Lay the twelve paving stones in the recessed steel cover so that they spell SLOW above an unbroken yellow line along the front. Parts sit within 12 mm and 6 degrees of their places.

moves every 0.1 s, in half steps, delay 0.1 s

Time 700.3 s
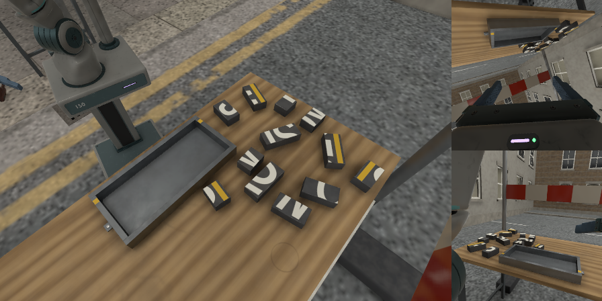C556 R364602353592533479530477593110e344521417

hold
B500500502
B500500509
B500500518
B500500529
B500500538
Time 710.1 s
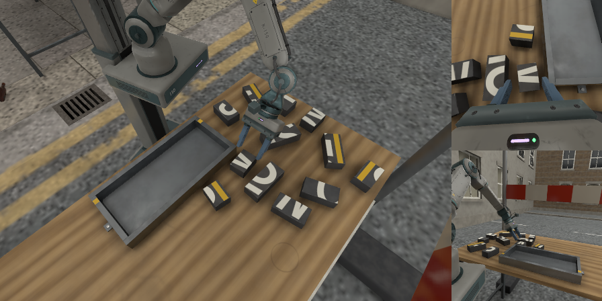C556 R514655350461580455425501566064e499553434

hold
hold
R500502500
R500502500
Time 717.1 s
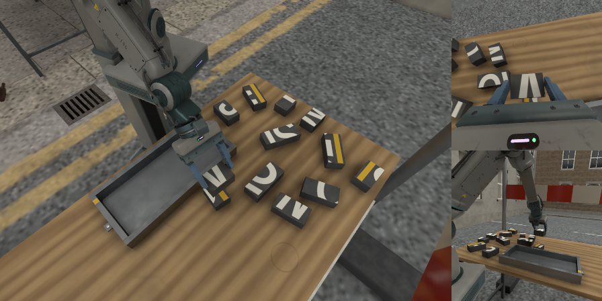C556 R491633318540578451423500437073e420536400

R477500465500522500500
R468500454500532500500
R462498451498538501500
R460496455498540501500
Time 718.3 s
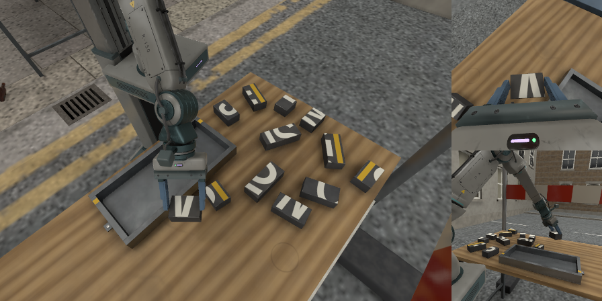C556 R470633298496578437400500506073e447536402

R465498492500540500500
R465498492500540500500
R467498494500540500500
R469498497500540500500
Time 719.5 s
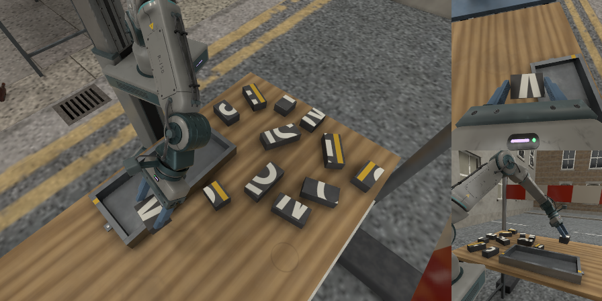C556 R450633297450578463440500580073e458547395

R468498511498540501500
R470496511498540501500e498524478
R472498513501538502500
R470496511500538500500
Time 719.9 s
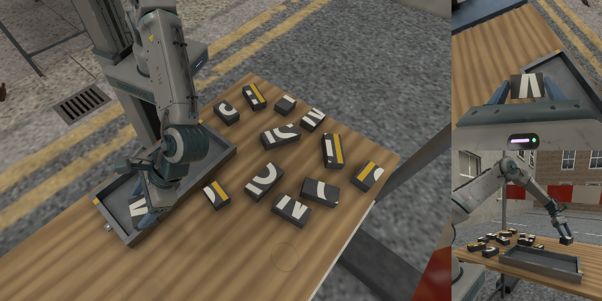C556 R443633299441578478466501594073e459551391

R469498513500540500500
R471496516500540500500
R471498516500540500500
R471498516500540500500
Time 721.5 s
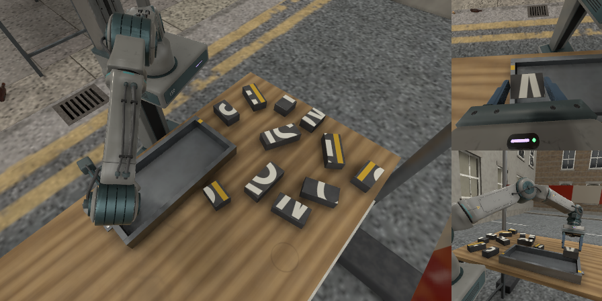C556 R421643313454578543569500573073e448573373

hold
R498498501
R501498502
hold
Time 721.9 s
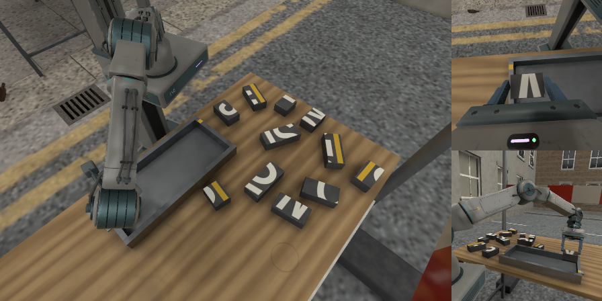C556 R421645313454578544569500572073e448575372

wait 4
R498496501
hold
hold
hold
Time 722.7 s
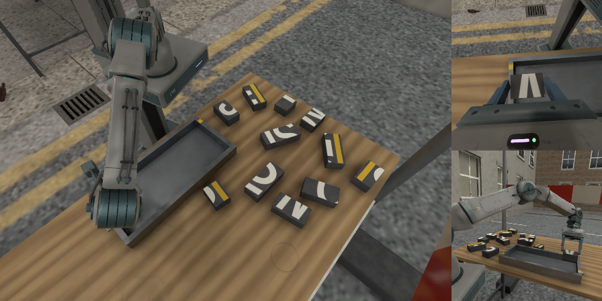C556 R421645313454578543569500572073e448575372

R500512503498504501500e493500498
R498526504
R497544503
R499554498
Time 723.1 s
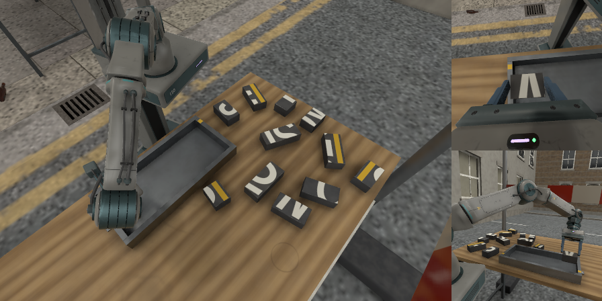C556 R421648314455578544571501571073e447575372

R499544498
R499524498
R499506498
R500500500
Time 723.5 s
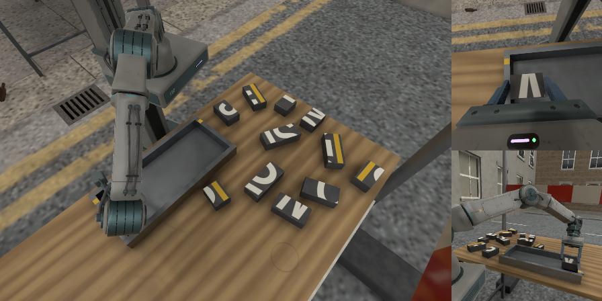C556 R420657313455578544571501571073e447580370

R500498500500502500500
hold
hold
R501500502500500500512
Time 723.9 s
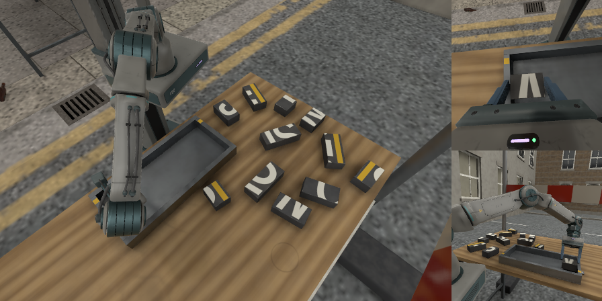C556 R420658313455578544571501570073e447580370

hold
hold
R500500500
R500496500
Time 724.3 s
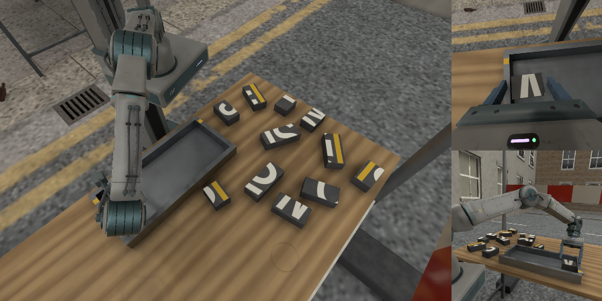C556 R420657313455578544571501570085e447580370

R505472503500498500500
R515450509500496500500
R542446523500488500500
R569460537500480500500
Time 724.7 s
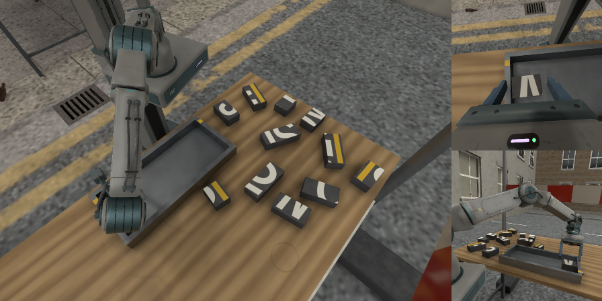C556 R421652314455578543570501571085e448577371

R589476546500476500500
R595490549500476500500
R593498548500474500500e550460545
R593500548500474500497e545466543
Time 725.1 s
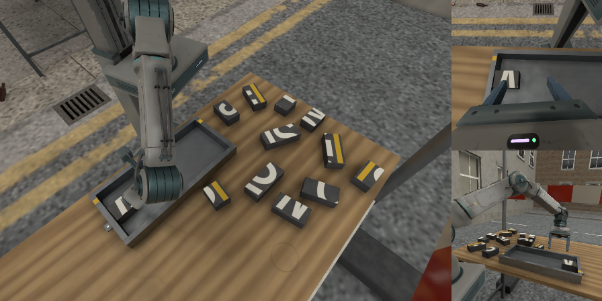C556 R438647322449578536558501581085e459564381

R595500549500476500500e545472543
R595500549500476500500
R593500548501474502500
R593498548503474500500
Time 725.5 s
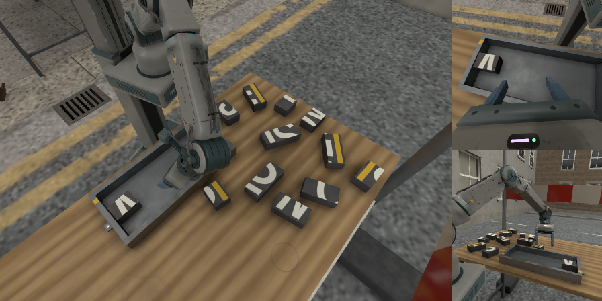C556 R458647332443578525542502591082e468558390

R593500548502476499500
R593500548500476500500
R595500549500474500500
R596498548500474500500e536496535
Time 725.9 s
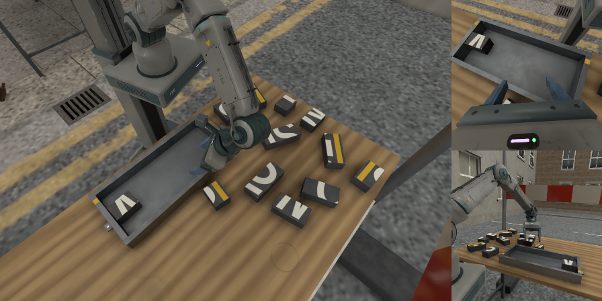C556 R477647342439578515525501597082e478556399

R593500548500476500500
R593500548500476500497
R595502549502474499500
R596500548502474499500
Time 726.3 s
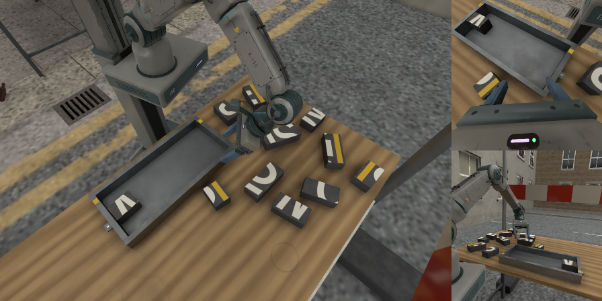C556 R497647352437577504507501600079e486555407

R593500548501474502500
R595502546501476502500
R596504548500476500500
R593508548500474500500e538530528
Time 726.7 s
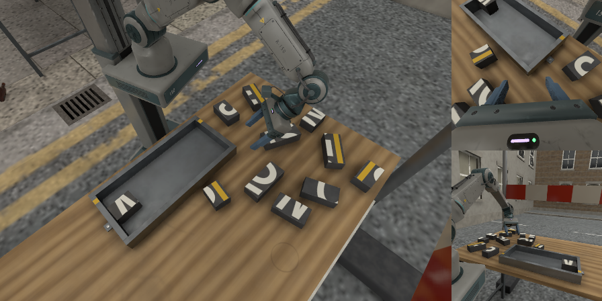C556 R515647361437577494490500600079e495559415

R590518547500474500500
R585530544500476500497
R564536531500484500497
R535538518500492500500
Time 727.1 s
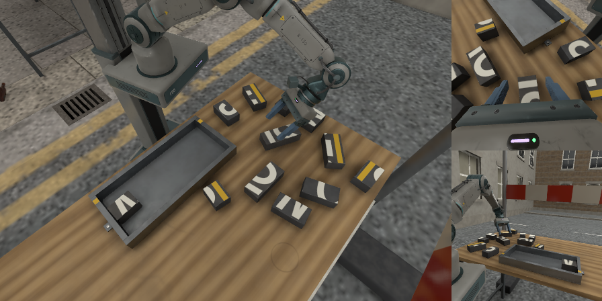C556 R536650371439577481471500596078e503567421

R511524504
R503510500
R499500498
hold
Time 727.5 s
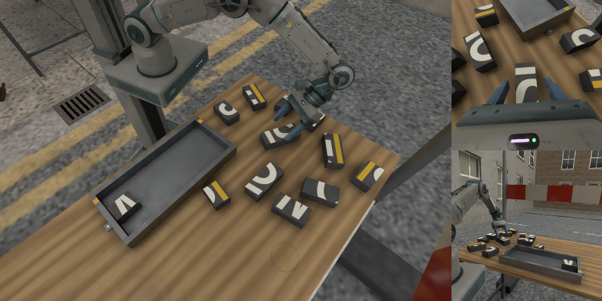C556 R541656374440577479467500594076e506572422

hold
R500500500
R500500500500498500500
hold
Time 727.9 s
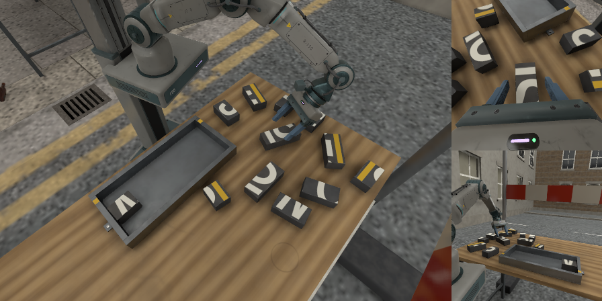C556 R541656374440577479467500594076e506571422

hold
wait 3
R502500499
hold
hold
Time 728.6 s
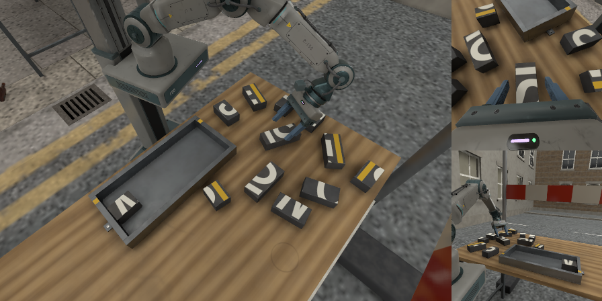C556 R541656373440577479466500594076e506571422

hold
R500520497499502498500
R502538496497502500500
R503536497497502500500
R503518500
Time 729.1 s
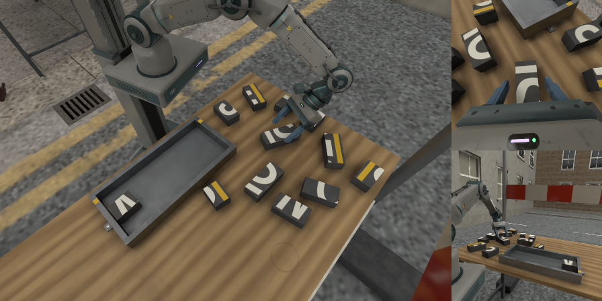C556 R541660373440577479467501595076e507574421

hold
hold
R500500500500500500465
hold
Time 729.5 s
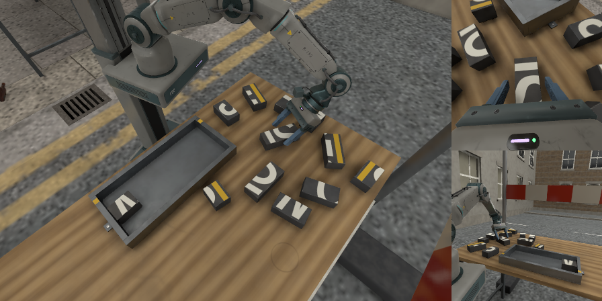C556 R542662373440577478468502595076e508575421

hold
hold
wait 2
R499472498
R496444498
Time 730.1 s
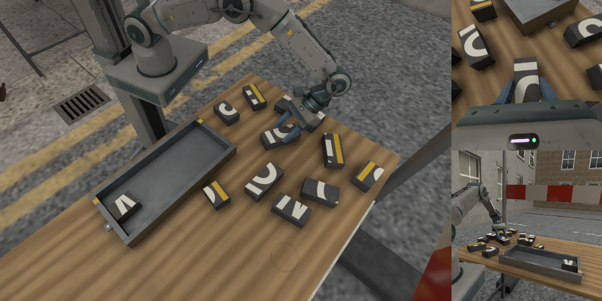C556 R542662373440577478468502595053e508575422

R481414495500496500500
R462406495500492500500e457420507
R437422489500488500500
R415448487500484500500
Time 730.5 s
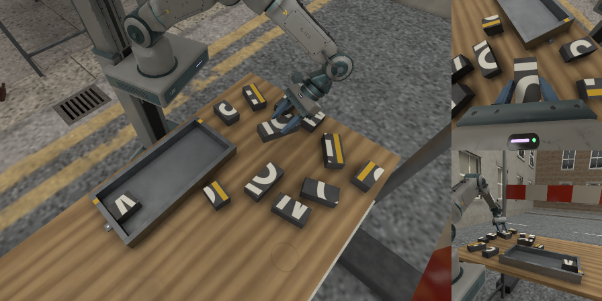C556 R536646372442577476464502593053e503564423

R401474486500482500500
R398486485500482500500
R398492485500482503500
R399494484500482503500
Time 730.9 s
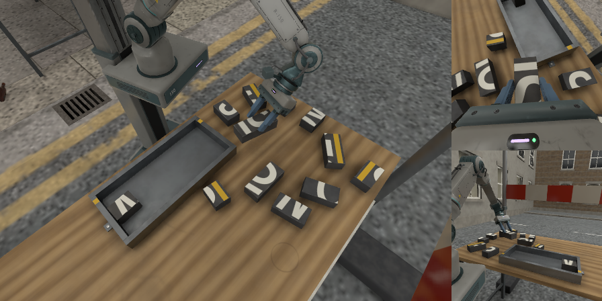C556 R516642369445578469452502588053e489547425

R399494484501482502500
R399496484500482500500
R398498485500480500500e441458507
R399500487501482502500e444464504
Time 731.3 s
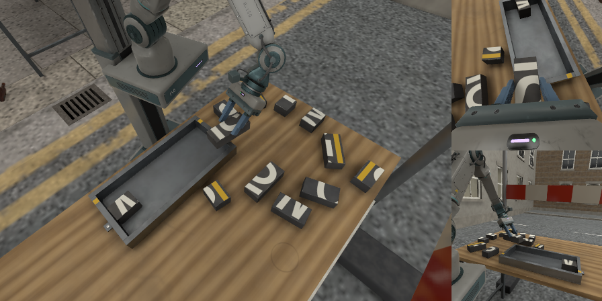C556 R495642365450577461440502580053e478536428

R401504486501482502500e450470505
R406510486500482500500e458478506
R427516490500486500500e474488500
R454518494498492501500e493498495
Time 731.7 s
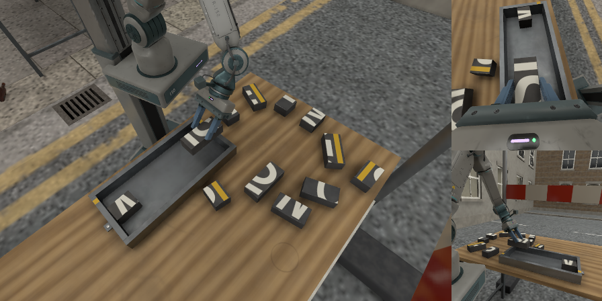C556 R474645362456578455430501571053e467529429

R480512498e502504496
hold
R501496502500500500500
hold
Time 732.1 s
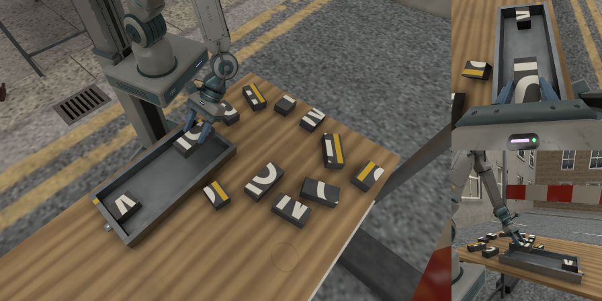C556 R470647362456577454428501570053e466529428

hold
hold
hold
R501512502498500501500
R501532502497502503500
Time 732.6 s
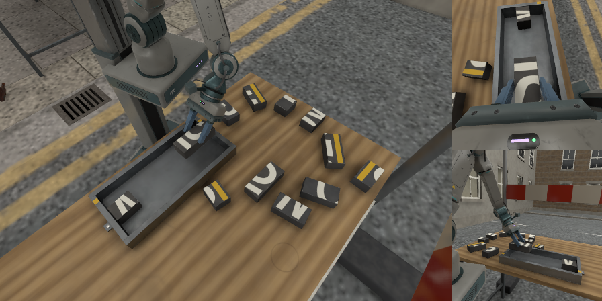C556 R471647362456577454428501570053e466529428

R503550503
R503554503
R502542506
R501524504
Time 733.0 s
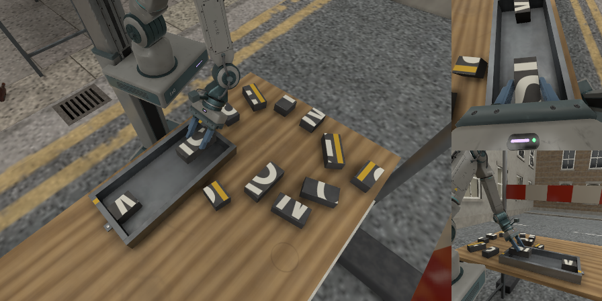C556 R471657362455577454429501570053e474535425

hold
R501498502
R501496502
hold
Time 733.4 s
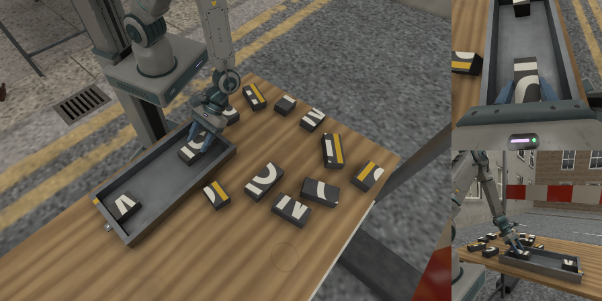C556 R471661362455577454429501570053e477537424

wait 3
R498500501500500500512
hold
hold
R500500500
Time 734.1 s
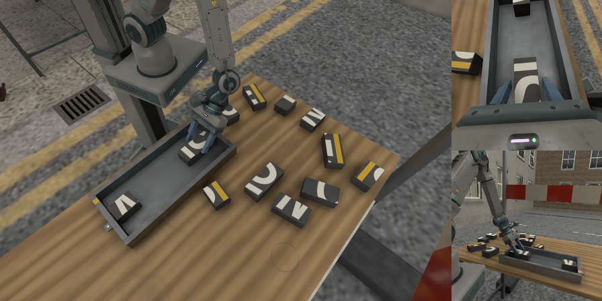C556 R471661362456577454429501570064e477537424

R500484500
R502456499500498500500
R514438491500490500500
R532438479500478500500
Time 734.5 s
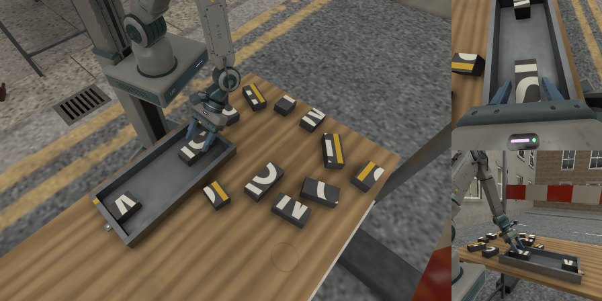C556 R471657362456577454429501570065e474535425

R547456466500468500500
R555476463500462500500
R555490463500462500500
R558498463499462498500
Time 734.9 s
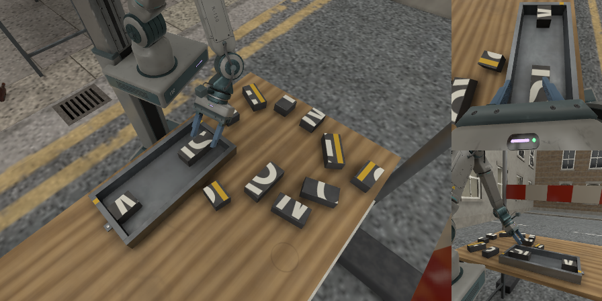C556 R480647356466577446416501554065e469531428

R558500463499462498503
R557500466500460500500e503506487
R557500466500460500500e503506485
R557500466499462498500e506508485
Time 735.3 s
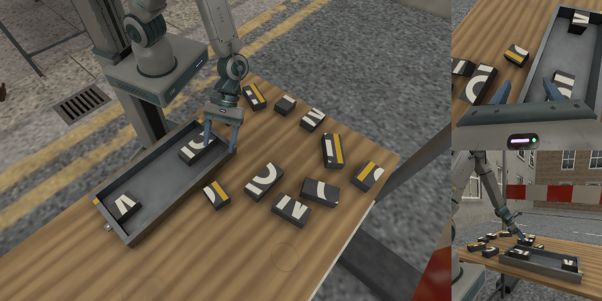C556 R492647349482576438404501529068e470532427

R559500465499462498500e508510488
R560500466500462500500e507512486
R560500466500462500503e507512484
R562500468499460498500
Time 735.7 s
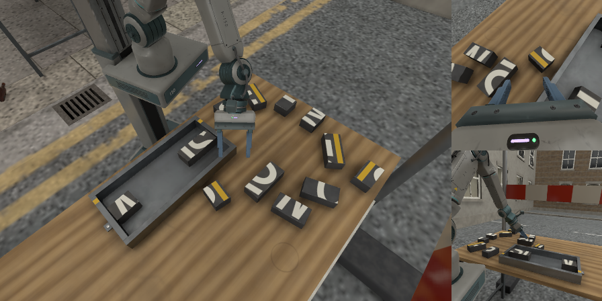C556 R504647342499576435400501502068e471534424

R560498469499460498500
R560498469499462498500
R563498469499462498500
R564498471499462498500
